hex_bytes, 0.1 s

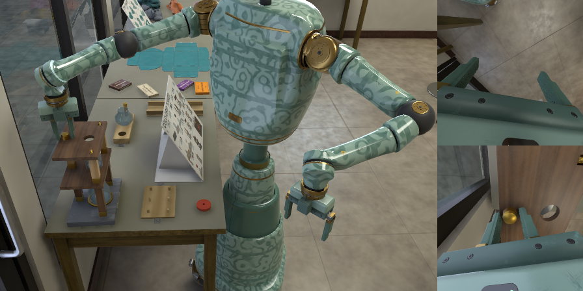R -478 744 1092, 0 100 -1, 95 0 32, 34. L 266 826 794, 0 100 0, 74 0 -67, 110. Base. Camera 1051, 2 58 82, 100 -3 0

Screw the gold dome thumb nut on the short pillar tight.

80080080080580B569B10800800800800800800000800800800
